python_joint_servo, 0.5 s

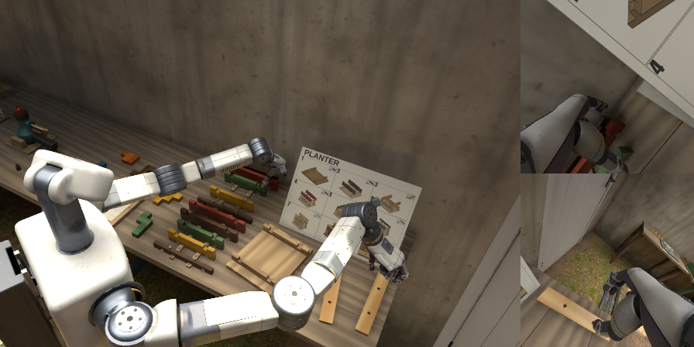R joints 88 27 -81 46 46 -90 83, 748 -363 995, 0 0 -100, 41 -91 0, 54, tips 15 12 124, 24 81 125, 6 81 125, -10 40 66, -22 39 59. L joints 72 8 -42 37 21 -70 25, 800 211 920, -5 13 -99, -99 -16 3, 96, tips 15 12 123, 23 -106 124, 6 -106 125, -10 -40 66, -21 -39 60. Torso joints 675. Base. Camera -14 -735 1994, 47 60 -64, 80 -60 2
right.servo_j([1.535, 0.467, -1.409, 0.809, 0.807, -1.579, 1.453])
right.gripper.move(0.054)
right.move_thumb(0.015, 0.012, 0.124)
right.move_index(0.024, 0.081, 0.125)
right.move_middle(0.006, 0.081, 0.125)
right.move_ring(-0.010, 0.040, 0.066)
right.move_little(-0.022, 0.039, 0.059)
left.servo_j([1.253, 0.148, -0.740, 0.644, 0.372, -1.223, 0.438])
left.gripper.move(0.096)
left.move_thumb(0.015, 0.012, 0.123)
left.move_index(0.023, -0.106, 0.124)
left.move_middle(0.006, -0.106, 0.125)
left.move_ring(-0.010, -0.040, 0.066)
left.move_little(-0.021, -0.039, 0.060)
torso.move(0.675)
base.move(0.000, 0.000, 0.000)

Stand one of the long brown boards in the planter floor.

right.servo_j([1.535, 0.468, -1.409, 0.811, 0.808, -1.581, 1.454])
right.move_little(-0.021, 0.040, 0.059)
left.servo_j([1.192, 0.169, -0.737, 0.654, 0.361, -1.169, 0.444])
left.move_middle(0.005, -0.106, 0.125)
left.move_little(-0.021, -0.039, 0.059)
